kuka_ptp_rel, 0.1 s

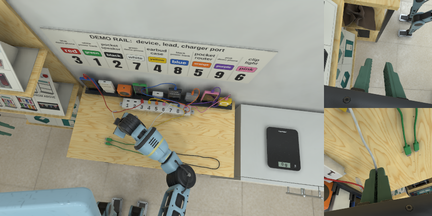R joints 80 18 -58 89 64 -83 -14, 543 -9 97, 13 40 -91, -95 31 0, 2. L joints 98 78 -75 85 112 -92 -89, 444 480 168, -6 -41 -91, -99 12 1, 22. Torso joints 450. Base. Camera 343 -249 1123, 30 4 -95, 12 -99 0

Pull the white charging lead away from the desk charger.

R: PTP_REL {A1 -1.51, A2 1.40, A3 -0.02, A4 0.47, A5 -0.30, A6 1.14, A7 -1.08}
R: GRIP(0.1)
